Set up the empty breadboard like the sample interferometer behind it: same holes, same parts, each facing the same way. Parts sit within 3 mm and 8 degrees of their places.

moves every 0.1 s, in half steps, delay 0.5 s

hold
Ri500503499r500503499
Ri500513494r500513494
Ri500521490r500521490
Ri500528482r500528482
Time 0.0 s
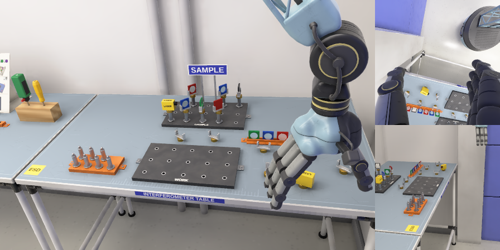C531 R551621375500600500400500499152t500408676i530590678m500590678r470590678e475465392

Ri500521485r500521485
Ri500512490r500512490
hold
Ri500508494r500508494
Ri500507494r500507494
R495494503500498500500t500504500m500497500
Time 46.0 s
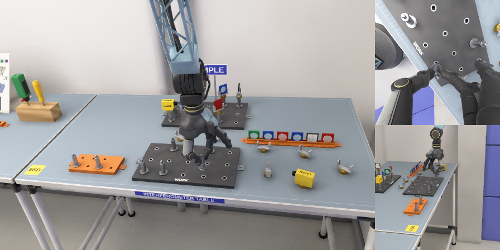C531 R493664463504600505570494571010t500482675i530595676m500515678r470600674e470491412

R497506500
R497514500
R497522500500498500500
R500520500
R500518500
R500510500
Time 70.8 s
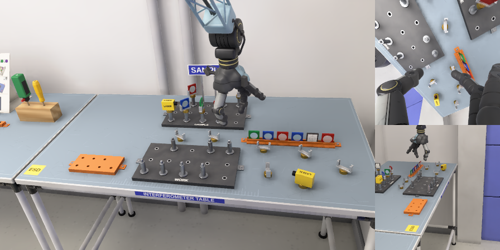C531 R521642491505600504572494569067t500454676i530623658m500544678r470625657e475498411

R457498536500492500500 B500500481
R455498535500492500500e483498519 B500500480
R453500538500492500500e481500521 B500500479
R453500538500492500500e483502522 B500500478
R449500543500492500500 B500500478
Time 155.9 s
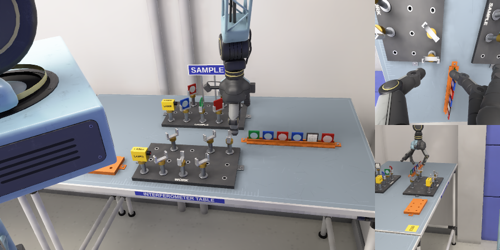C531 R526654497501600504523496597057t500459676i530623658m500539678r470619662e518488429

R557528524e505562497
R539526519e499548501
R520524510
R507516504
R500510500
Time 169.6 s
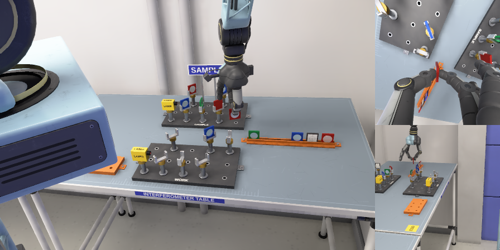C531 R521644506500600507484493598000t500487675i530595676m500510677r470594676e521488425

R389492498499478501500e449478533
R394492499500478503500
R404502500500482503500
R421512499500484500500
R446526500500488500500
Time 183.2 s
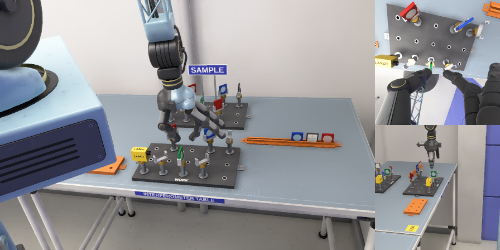C531 R484644470508600501600492495026t500474676i530623659m500523678r470624658e467462450

R601520534501460501500
R600520533501460501500
R601520531503460500500
R600520533501460499500
R600520533501460499500
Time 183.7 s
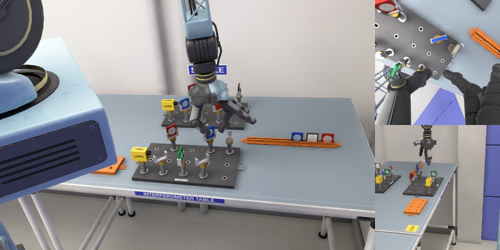C531 R509648479507600502595493531026t500474676i530625657m500523678r470622659e492469442

R598520534500460500500
R600520533501460501500e578576443
R600522533503460500500e568582448
R601520534501460499500e554584454
R600520535501460499500
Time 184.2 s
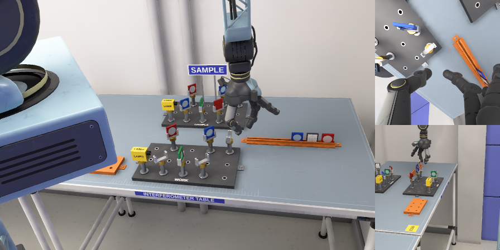C531 R532652487505600504580493560026t500474676i530625657m500523678r470622659e511480433

R597520536501460499500
R592522532501462499500
R584522529501464499500
R568524523501472499500
R551526518503480497500
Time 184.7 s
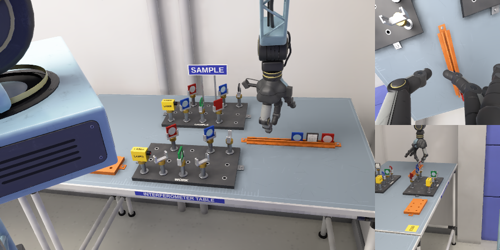C531 R557657496503600505554494584026t500474676i530625657m500523678r470622659e529500420

R528524511503488497500
R512518505
R501510501
hold
hold
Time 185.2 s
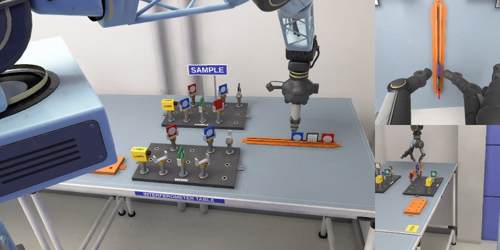C531 R578663503501600505527495596026t500474676i530625657m500523678r470622659e533524417

hold
R499510499t500502500m500499500r500502498
R499524499t500505500m500495500
R499532499
R499528501t500505500r500503497
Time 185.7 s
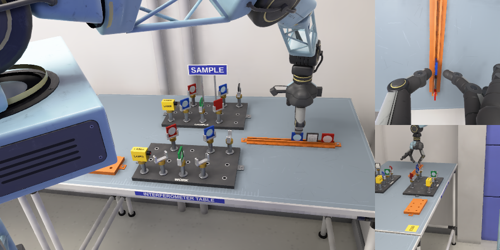C531 R581666504502600506523493597026t500474676i530625657m500523678r470622659e531532417

R499520501t500505500m500495500
R500512500t500505500m500495500
R501506499t500505500
R501506499t500505500m500495500
Rt500505500m500495500
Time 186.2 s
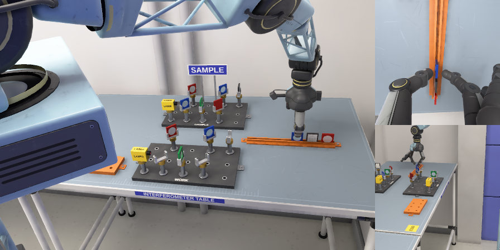C531 R581671504502600506523493597018t500478676i530625657m500520678r470621660e530535418

R500502500t500505500m500495500
R500502500t500501500m500499500
Rt500504498i500498502m500492497r500502498
Rt500509496i500493506m500485493r500499501
R499496499t500512494m500479490r500495504
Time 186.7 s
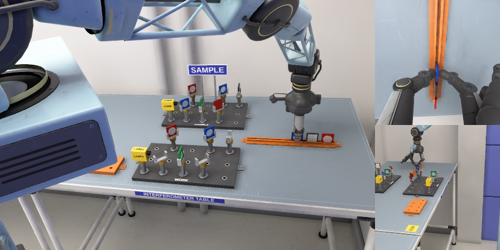C531 R581674504502600507523493597005t500485676i530625657m500514678r470621660e529539418

R499484499i500492506m500481490r500493506
R500468500t500513495i500492506m500480491r500492506
R499446499500498500500i500492506r500493505
R491426498500494500500i500492505r500495503e526426483
R474414493501488501500i500492505r500498501
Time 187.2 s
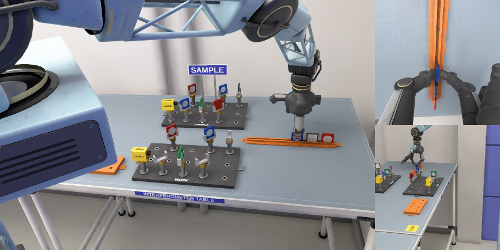C531 R581674504502600507523493597001t500487676i530621660m500511678r470619662e529539419

R451414486500484503500i500492505
R425426479499482501500i500492505
R404444476499482501500i500492505
R391464472499480501500
R385476470499480501500e490420496
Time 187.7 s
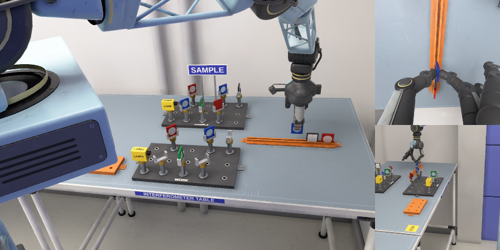C531 R579662504502600507521493598000t500488676i530609668m500511678r470606672e532528417

R383486468499480501500
R382488470499480501500
R382490470499480501500
R382492470499480501500
R383492468499480501500e467452522
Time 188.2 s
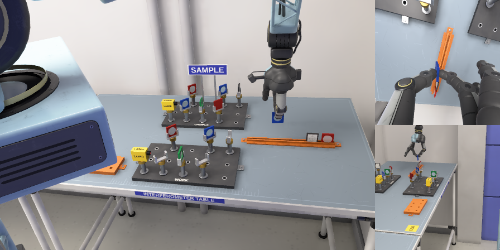C531 R558647498501600508504492600000t500488676i530599675m500511678r470603673e535500412

R383492468499480501500e462454525
R383490468500482503500e454452531
R382490470499482501500e443454540
R382490470499480501500e436456545
R383492468499480501500e428458548
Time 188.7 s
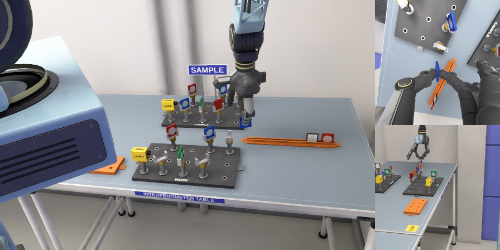C531 R529645490500600508487492599000t500488676i530598675m500511678r470603673e528483416

R385490470499480501500e416458551
R383490468499480501500e404460556
R385492470500480500500e402466552
R389492471500482500500e412474545
R401500473497484500500e427488537
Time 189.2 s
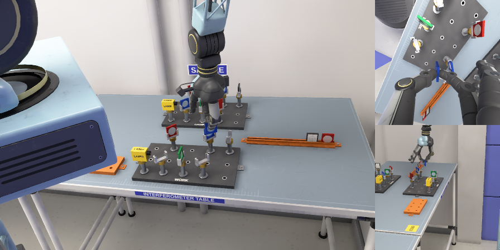C531 R499643482498600508471492595000t500488676i530598675m500511678r470603673e514471426

R414506477499486501500e446498530
R435524480500488500500e477520523
R455536487500490500500e507538517
R480538490e519542512
R493526499e519530506
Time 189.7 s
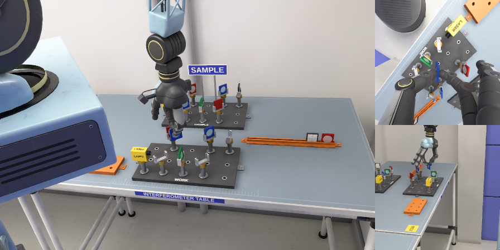C531 R469640474497600508454492589000t500488676i530598675m500511678r470603673e485460441

R499512501500498500500
R499504499
hold
hold
hold
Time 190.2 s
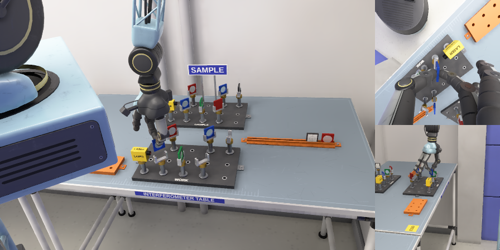C531 R459647471496600507448492585000t500488676i530598675m500511678r470603673e484466445

R500506497504500501500
R501510496507500501500
R505514497506500503500
R503514500
R497514500
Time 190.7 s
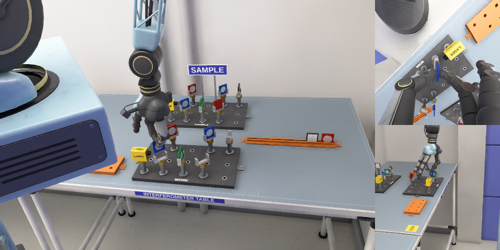C531 R458648471496600507448492585000t500488676i530598675m500511678r470603673e485468445

R497510500
R501508499e504510501
R501506499e504508501
R500504500e503506500
Re504502498
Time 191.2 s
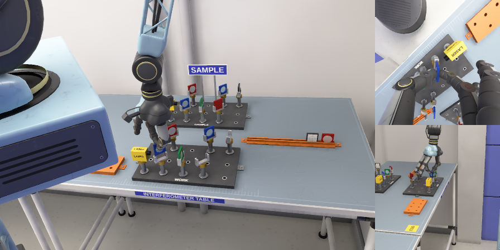C531 R459651471495599510447489584000t500488676i530598675m500511678r470603673e495473442

Re500500500
hold
hold
R500510500t500506498m500490496r500503498
R501518499t500500501m500499500r500501500
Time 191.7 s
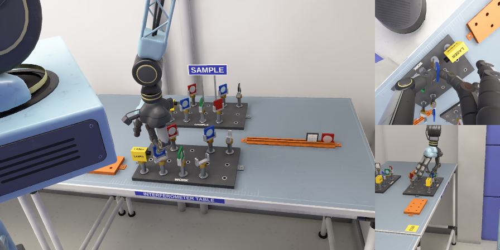C531 R458653471495599510447489584000t500488676i530598675m500511678r470603673e496475442

R501520499t500499500m500501500
R500514500
Rt500499499m500500499
R499500499t500498499i500502499m500501499
Rt500494500i500505497m500505500r500503498
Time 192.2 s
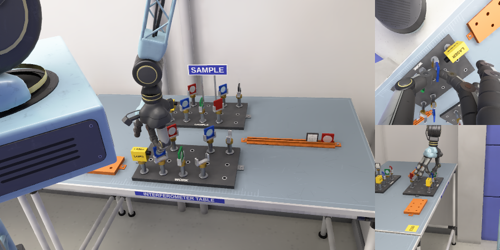C531 R459654471495599510448489584001t500487676i530598675m500511678r470602674e496476442

R500494500t500490500i500514491m500509500r500512492
R500484500t500490500i500516490m500510500r500513491e490484499
R500474500i500516489m500506500r500511492e486470498
R499458499i500514490m500503500r500507494e478454494
R500446500i500509492e468440493
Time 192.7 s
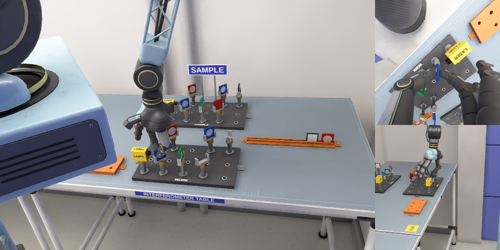C531 R459656471495599510448489584005t500485676i530599675m500514678r470603673e498479443

R501442499i500506495r500506495e461434492
R500448500i500503497e459440495
R500462500i500502498e464454498
R500474500r500505496e472468499
Rr500505496e483484501
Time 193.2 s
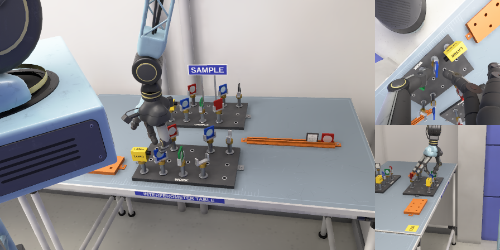C531 R458650471495599510447488584025t500475676i530620661m500523678r470615665e496474442

R501502499r500505496e495500503
Rr500505495e500506503
R500504500r500504496
hold
Rr500505496
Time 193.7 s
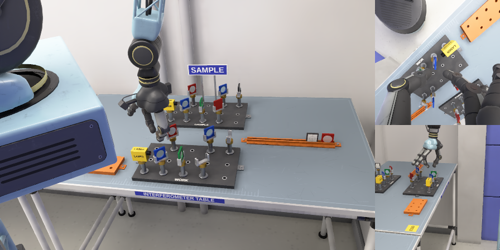C531 R459640471495599510447488584025t500474676i530624657m500523678r470618663e488461440

hold
hold
Rr500501499
hold
hold
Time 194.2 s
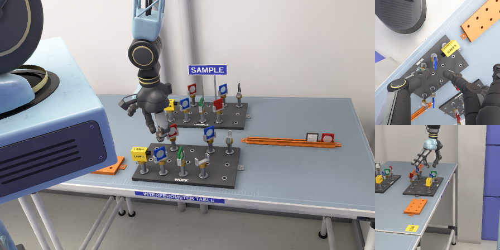C531 R459640471495599510448489584025t500474676i530624657m500523678r470621660e487461440

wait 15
R510492501
R520486505500502500500
R539488508500506500500
R553498510499510499500e449484518
R560504514500510500500e470494513
R553506515500508500500e522508493
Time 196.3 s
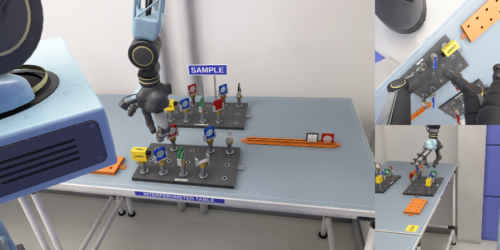C531 R459640471495599510448489584025t500474676i530624657m500523678r470625657e487460440

R550508507499508499500e567518474
R550506507499508499500e566518471
R550508510500508500500e553518477
R565514518500512500500e562526472
R593518522500516500500e584538460
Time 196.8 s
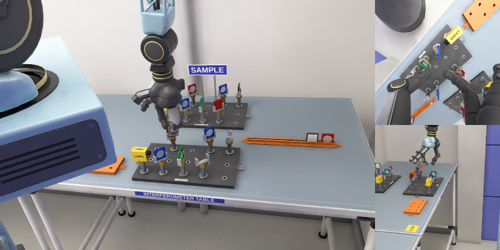C531 R471639474495599510453489588025t500474676i530624657m500523678r470625657e483458441

R612520522500518500500
R615522522500518500500
R612522525500518500500
R611520526500520500500
R613520523500520500500
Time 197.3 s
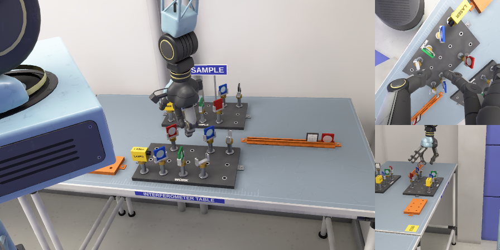C531 R484642477497600509460490591025t500474676i530624657m500523678r470625657e496462435

R612520522500518500500e560558457
R610522524500518500500e554562460
R611522526501518499500e545560465
R612522525501520499500
R612520525501520499500
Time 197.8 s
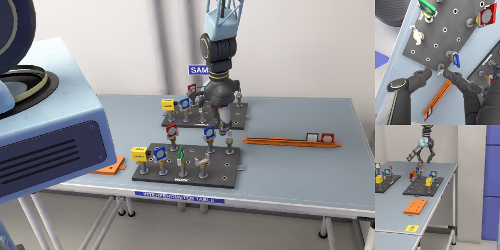C531 R512647483498600508476491597025t500474676i530624657m500523678r470625657e519476422

R612520525500518500500
R612522525499518499500
R612522525500518497500
R611520526500518497500e508578497
R608520524501518499500
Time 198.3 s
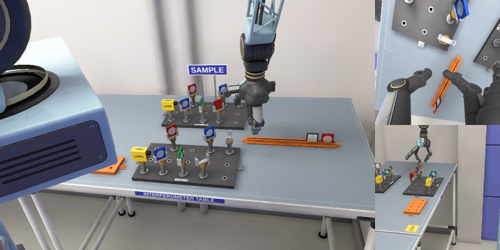C531 R541653489499600508493492599025t500474676i530624657m500523678r470625657e533492412

R606520522501518499500
R598522523500516497500
R586520523500514497500
R568522517500512497500
R552524511501510499500
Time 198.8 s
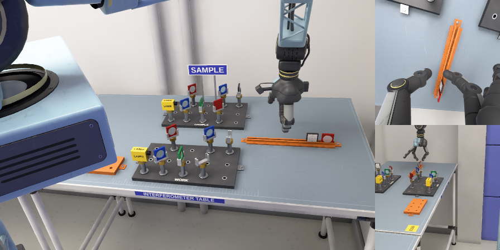C531 R572658497500600507510493599025t500474676i530624657m500523678r470625657e538515410

R530524508
R512520505500502497500
R503512503
hold
hold
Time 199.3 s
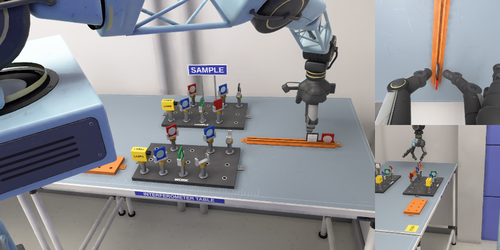C531 R591663501500600506521494598025t500474676i530624657m500523678r470625657e533534414

hold
R499510501501498499500t500502500m500497500
R497522500501496499500t500505500m500495500
R497530500
R499526499500498500500t500504500m500495500
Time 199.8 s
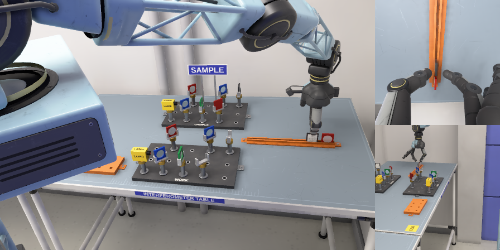C531 R593667501501600506523494597025t500474676i530624657m500523678r470625657e528544417

R500518500t500504500m500495500e493520499
R501510499501498499500t500504500m500495500e504510498
R500506500t500504500m500495500
R500502500t500504500m500495500
Rt500504500m500495500
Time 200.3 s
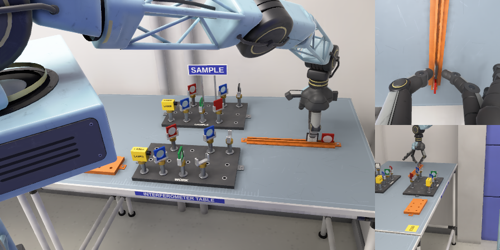C531 R593671502501600507521493598017t500478676i530624657m500519678r470625657e527547418

R500504500t500504500m500495500
Rt500499500m500498500
Rt500504498i500498502m500492496r500498502
Rt500509496i500495504m500485492r500494505
R500496500t500513494i500493506m500480490r500493506
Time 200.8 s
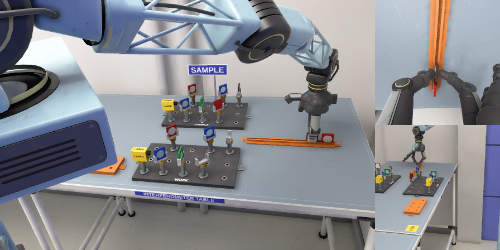C531 R593673502502600507520493598005t500483676i530624657m500512678r470625657e526550418

R501484499i500492506m500482491r500492506
R501472499i500492506r500492506
R499462499500502500500i500492506r500492506
R490456499499506501500i500492505r500492505
R472456499499516501500i500492505r500492505
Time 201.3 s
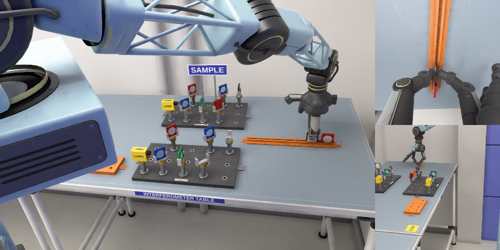C531 R593674502502600507520493598001t500485675i530622659m500509677r470621660e526551418

R453464496500528500500i500492505r500492505
R442472493500536500500i500492505r500492505
R437476492501540501500i500492504r500492505
R436480494501540501500i500492504r500494503
R434482492500538503500i500493504
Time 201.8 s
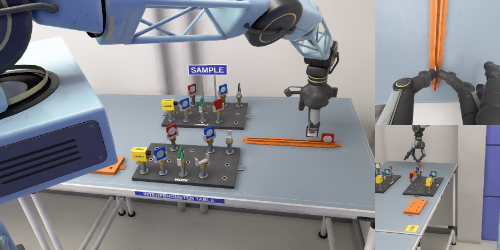C531 R592666502502600507523493597000t500486675i530610668m500509677r470609669e530541416

R433482491499538501500e488438516
R434482492499540501500r500498501
R435482495500540500500
R435482495500538500500
R436482494500538500500
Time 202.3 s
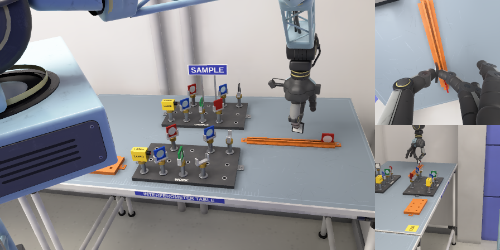C531 R577660500505600507553492585000t500486675i530598674m500509677r470599675e534518415

R436482494499538501500
R436482494499538501500
R436482494499538501500
R435482495500540500500
R433482494500540500500
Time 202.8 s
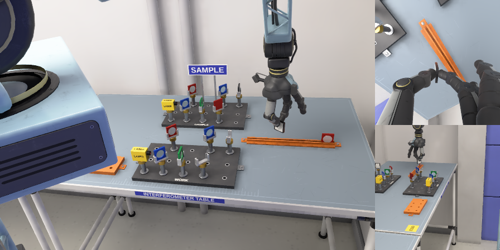C531 R559655498507600505580491559000t500486675i530595677m500509677r470596676e526499423

R434482492500538500500
R436482494500538500500e449460530
R436484494497538500500e448468531
R436484494497538500500
R436484494499538499500
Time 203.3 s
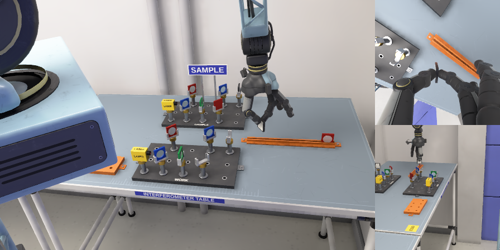C531 R544651496508600503595491531000t500486675i530595677m500509677r470596676e517489430

R437488495500538500500
R443496495500530500500
R457504494499522501500
R476512497499512501500
R491514498
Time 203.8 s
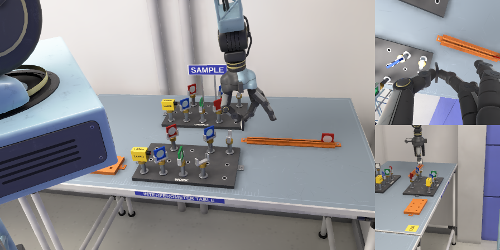C531 R527646494509600500599491494000t500486675i530595677m500509677r470596676e500477440

R501510499
R501504499500500500500
R500500500
hold
hold
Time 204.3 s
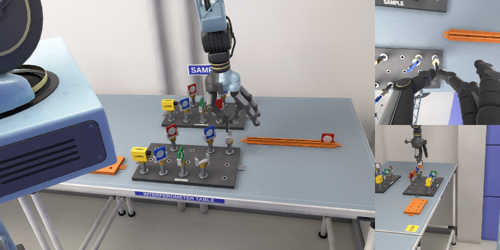C531 R517648493508600498597491477000t500486675i530595677m500509677r470596676e492476445

R503504500501496499500
R504510501501494496500
R503512500
R500510500
R501508499
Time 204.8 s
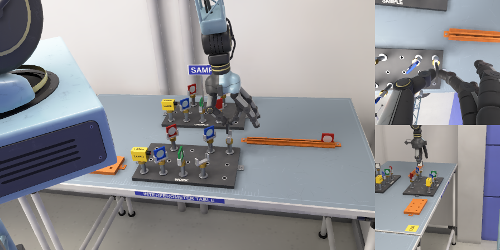C531 R517648493508600498597491477000t500486675i530595677m500509677r470596676e492477445

R501508499
R500508500
R500508500
R500508500
R501506499
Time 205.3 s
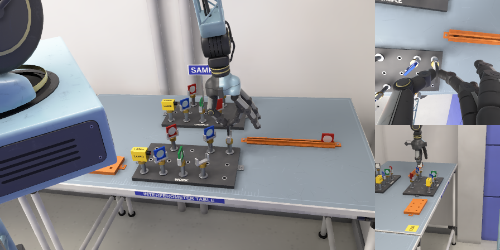C531 R518651494510599498597490480000t500486675i530595677m500509677r470596676e491478446

R500504500
hold
hold
hold
R500508497t500506498m500491496
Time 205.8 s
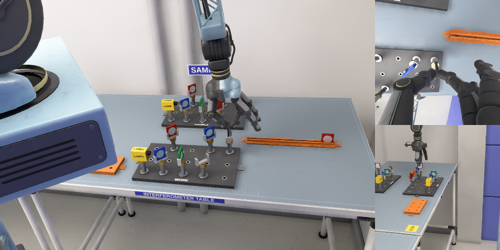C531 R518653494510599498597490480000t500486675i530595677m500509677r470596676e491480447

R500516497t500499500m500499500
R500520500m500501500
R500516500
Rt500499500m500501500
hold
R500496500t500495500i500502499m500505500r500502499
